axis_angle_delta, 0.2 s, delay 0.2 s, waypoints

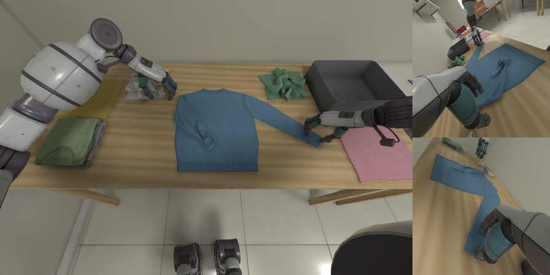R 490 -513 810, 1 0 -100, 68 73 0, 40, tips 22 28 154, 30 88 155, 6 88 154. L 701 135 905, 0 1 -100, 10 100 1, 57, tips 22 -19 153, 30 -97 154, 5 -96 155. Base. Head -6 60. Camera 200 -7 1382, 50 -5 -86, -11 -99 0

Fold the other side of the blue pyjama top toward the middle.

right position: 0.0 0.0 -0.6; rotation: -0.07 0.22 0.97 0.2; gripper: 4.0; thumb: 0.0 0.0 0.0; index: 0.0 0.0 0.0; middle: 0.0 -0.1 0.0
left position: 0.0 0.0 0.0; rotation: 0.89 -0.06 -0.45 0.3; gripper: 5.7; thumb: 0.0 0.0 0.0
